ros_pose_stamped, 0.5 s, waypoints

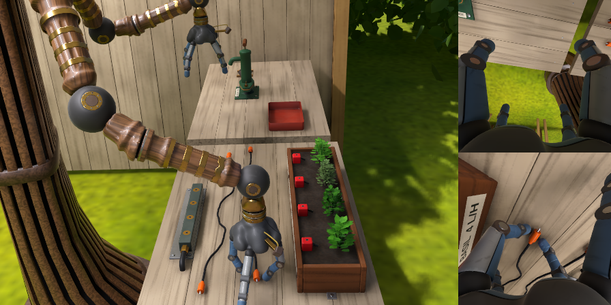R 475 -687 818, -1 0 -100, -84 55 0, 30, tips 0 -25 179, 146 0 158, 0 25 178, -146 0 158. L 610 366 1065, 0 0 -100, 57 -82 0, 195, tips 0 110 179, 110 0 179, 0 -110 179, -110 0 179. Base. Camera 161 -1708 1731, 22 86 -46, 96 -28 -6
right_pose: {position: {x: 0.4749, y: -0.6867, z: 0.8184}, orientation: {x: 0.476, y: -0.879, z: 0.000, w: 0.004}}
right_gripper: {position: 0.0298}
right_thumb: {thumb_x: 0.0000, thumb_y: -0.0247, thumb_z: 0.1787}
right_index: {index_x: 0.1460, index_y: 0.0000, index_z: 0.1575}
right_middle: {middle_x: 0.0000, middle_y: 0.0247, middle_z: 0.1784}
right_ring: {ring_x: -0.1459, ring_y: 0.0000, ring_z: 0.1576}
left_pose: {position: {x: 0.6105, y: 0.3663, z: 1.0655}, orientation: {x: -0.954, y: -0.301, z: 0.001, w: 0.001}}
left_gripper: {position: 0.1954}
left_thumb: {thumb_x: 0.0000, thumb_y: 0.1098, thumb_z: 0.1788}
left_index: {index_x: 0.1098, index_y: 0.0000, index_z: 0.1788}
left_middle: {middle_x: 0.0000, middle_y: -0.1098, middle_z: 0.1788}
left_ring: {ring_x: -0.1098, ring_y: 0.0000, ring_z: 0.1788}
base: {forward: 0.0000, left: 0.0000, turn_left: 0.000}

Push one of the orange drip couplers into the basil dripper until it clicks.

right_pose: {position: {x: 0.4741, y: -0.6865, z: 0.8135}, orientation: {x: 0.477, y: -0.879, z: 0.002, w: 0.004}}
right_gripper: {position: 0.0299}
right_thumb: {thumb_x: 0.0000, thumb_y: -0.0244, thumb_z: 0.1787}
right_index: {index_x: 0.1462, index_y: 0.0000, index_z: 0.1573}
right_middle: {middle_x: 0.0000, middle_y: 0.0247, middle_z: 0.1793}
right_ring: {ring_x: -0.1461, ring_y: 0.0000, ring_z: 0.1574}
left_pose: {position: {x: 0.6099, y: 0.3664, z: 1.0657}, orientation: {x: -0.954, y: -0.301, z: 0.000, w: 0.001}}
base: {forward: -0.0002, left: -0.0001, turn_left: 0.000}
